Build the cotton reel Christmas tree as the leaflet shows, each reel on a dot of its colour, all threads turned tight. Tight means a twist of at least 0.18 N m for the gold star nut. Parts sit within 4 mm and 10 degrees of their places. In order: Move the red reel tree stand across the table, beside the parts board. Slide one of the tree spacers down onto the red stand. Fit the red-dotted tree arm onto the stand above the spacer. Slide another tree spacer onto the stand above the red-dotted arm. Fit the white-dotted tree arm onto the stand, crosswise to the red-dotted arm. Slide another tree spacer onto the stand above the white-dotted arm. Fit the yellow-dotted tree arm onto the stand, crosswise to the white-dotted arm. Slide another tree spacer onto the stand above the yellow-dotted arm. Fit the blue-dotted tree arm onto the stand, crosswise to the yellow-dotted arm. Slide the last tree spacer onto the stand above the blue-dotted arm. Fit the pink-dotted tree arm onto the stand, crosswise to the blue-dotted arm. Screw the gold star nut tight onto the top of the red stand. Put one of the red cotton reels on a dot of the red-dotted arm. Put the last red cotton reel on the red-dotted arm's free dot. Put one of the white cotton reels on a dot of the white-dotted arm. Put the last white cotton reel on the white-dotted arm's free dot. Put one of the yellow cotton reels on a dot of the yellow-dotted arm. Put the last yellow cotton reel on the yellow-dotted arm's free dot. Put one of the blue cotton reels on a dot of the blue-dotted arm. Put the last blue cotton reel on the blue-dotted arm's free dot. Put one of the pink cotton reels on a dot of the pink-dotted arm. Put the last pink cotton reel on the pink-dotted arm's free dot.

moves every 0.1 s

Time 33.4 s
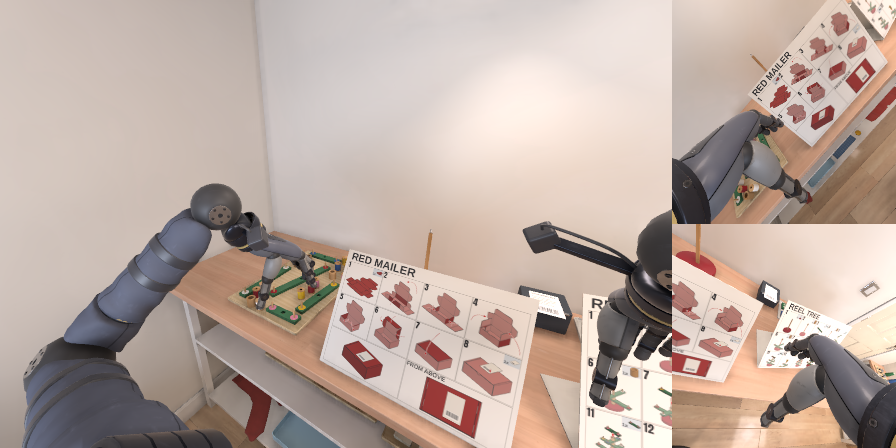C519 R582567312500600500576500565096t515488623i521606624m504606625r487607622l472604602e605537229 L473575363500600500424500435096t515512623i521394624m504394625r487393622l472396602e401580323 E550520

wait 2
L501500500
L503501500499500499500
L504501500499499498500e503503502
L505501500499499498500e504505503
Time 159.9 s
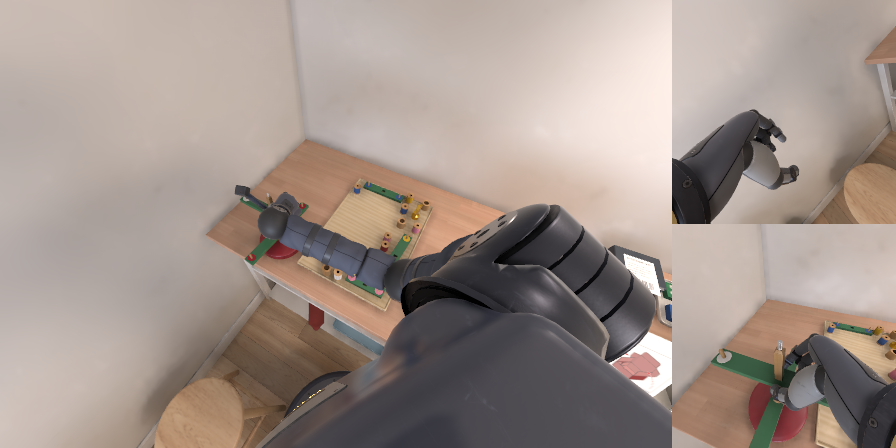C553 R449656375453583528549499587016t516525624i515567625m507545562r490543556l478542551e534625307 L373630223483597520563526427026t515482624i515425626m507456574r490460566l478461560e405540133 E460554

R500532500500502500500t500516496i502483495
R501523500500502500500t501519495i503481494
R501514499t502522493i503478493
R501506499500501500500t502520494i503481494
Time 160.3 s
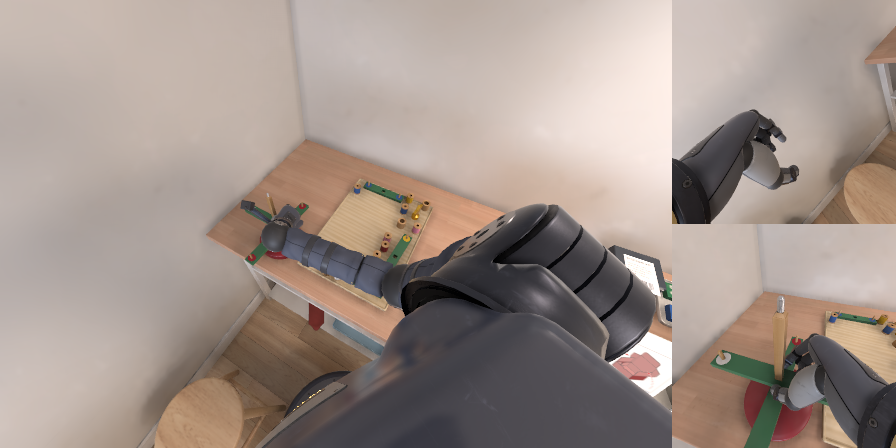C553 R449667375453583530552498586015t515525624i515567625m507545562r490543556l478542551e532626305 L373630223483597520563526427026t515482624i515425626m507456574r490460566l478461560e405540133 E460554

Rt502522493i503479493
Rt501524492i504476491
Rt501527491i504473490
hold
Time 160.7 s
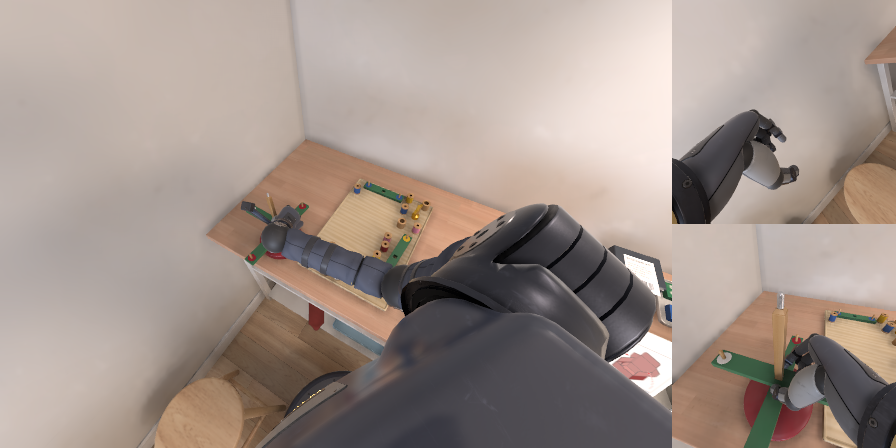C553 R449667375453583530552498585015t516526624i515567625m507545562r490543556l478542551e532626305 L373630223483597520563526427026t515482624i515425626m507456574r490460566l478461560e405540133 E460554

R501500500500501500500
R501500500500503500500i505474490
hold
R501500500500502500500
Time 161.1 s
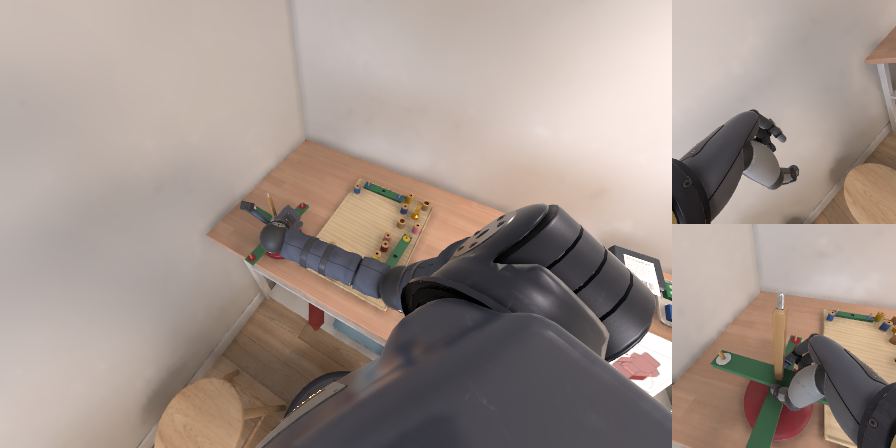C553 R449667375454583531554499584015t516526624i517567625m507545562r490543556l478542551e531626304 L373630223483597520563526427026t515482624i515425626m507456574r490460566l478461560e405540133 E460554

R500500500t501519494i501481494
Rt501512497i499488497
hold
hold
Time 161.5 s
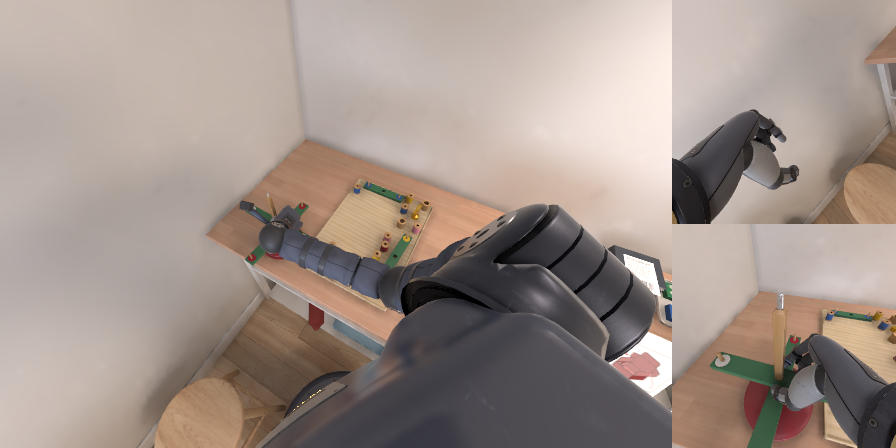C553 R449667375454583532555499583016t515526624i516567626m507545562r490543556l478542551e530626304 L373630223483597520563526427026t515482624i515425626m507456574r490460566l478461560e405540133 E460554

R501500500500502500500e499499503
R501500499500505500500e496498505
R500501499500505499500e496498505
R500500500500503500500t501514497i501486496
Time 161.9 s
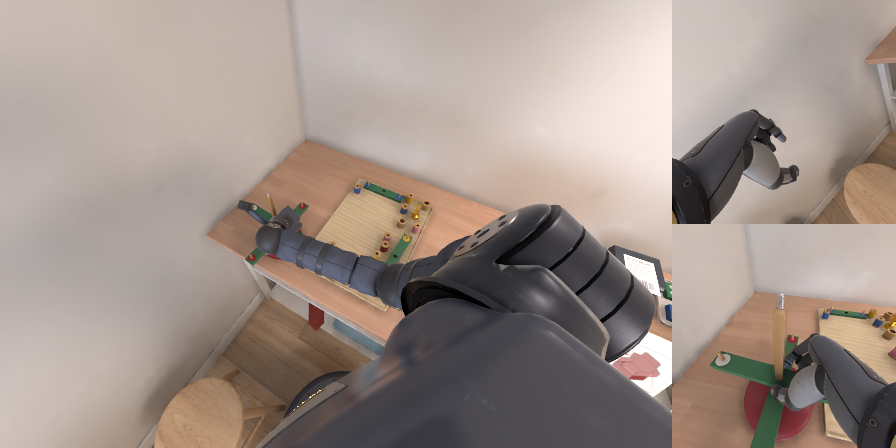C553 R449667375456583534559498581016t516525624i516567626m507545562r490543556l478542551e529626306 L373630223483597520563526427026t515482624i515425626m507456574r490460566l478461560e405540133 E460554

R501500500500502500500t502516496i502483495
Rt501514497i501485496
Rt501517496i502484495
Rt502520495i503481494
Rt502524493i503478492
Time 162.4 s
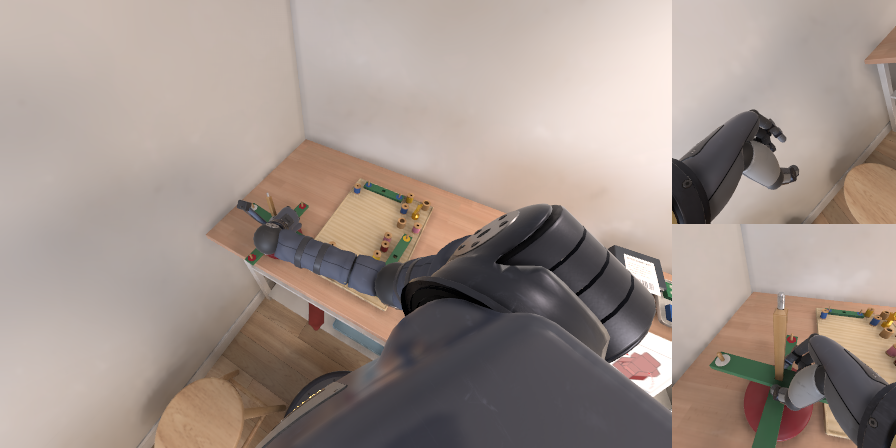C553 R449667375457583535561498580015t516525624i516567626m507545562r490543556l478542551e529625306 L373630223483597520563526427026t515482624i515425626m507456574r490460566l478461560e406540133 E460554

R501500500500498500500t503526491i504475491e505498504
R501500500500496500500t503527491i504474490
R501500500500496500500
R501500501500497500500t502523493i502477492
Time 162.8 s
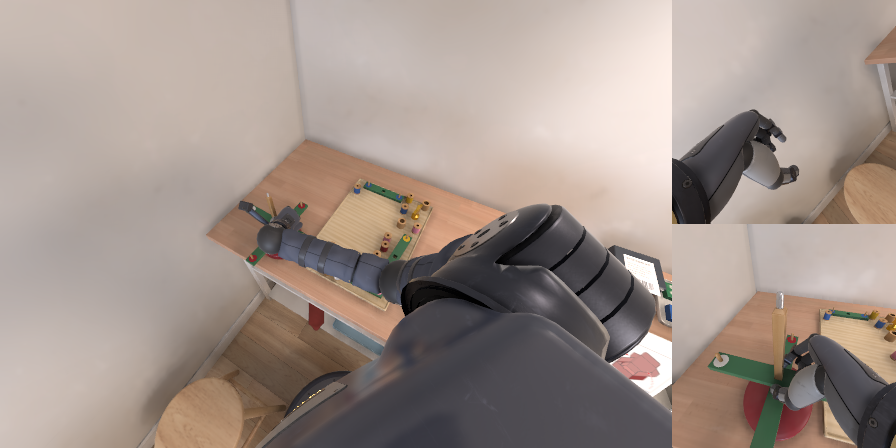C553 R449667375455583532557498582015t516526624i518567626m507545562r490543556l478542551e531625307 L373630223483597520563526427026t515482624i515425626m507456574r490460566l478461560e405540133 E460554

Rt501515496i499484495
Rt501512497i499488497
Rt501515496i500485496
Rt501518495i502483495
Rt501516496i502485496
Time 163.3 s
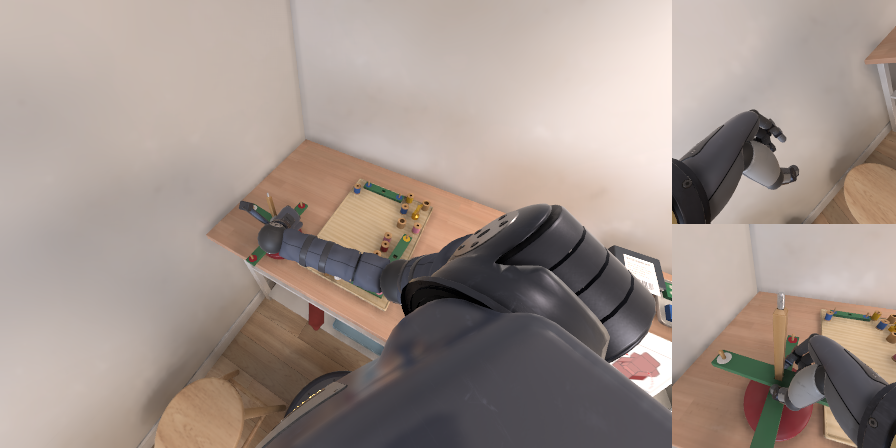C553 R449667375455583532556498583016t516525624i515567626m507545562r490543556l478542551e531625307 L373630223483597520563526427026t515482624i515425626m507456574r490460566l478461560e405540133 E460554

Rt501518495i503483495
Rt502522493i504479493
R501499500t502525492i504476491
R501498500t501523493i503478492
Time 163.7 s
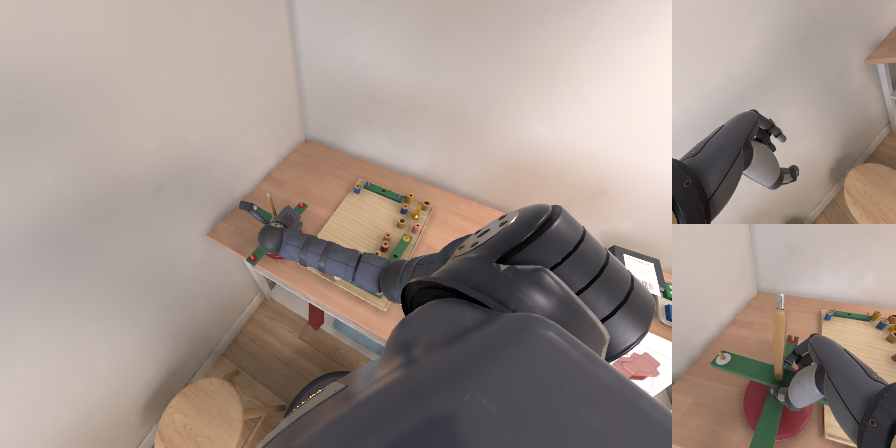C553 R449667375455583532556498583015t516526624i515566625m507545562r490543556l478542551e531625307 L373630223483597520563526427026t515482624i515425626m507456574r490460566l478461560e405540133 E460554

R500498500500498500500t501519494i502481494
R501498500500496500500t501522493i503479493
R501499500t502525492i504477492
Rt501522493i503479493
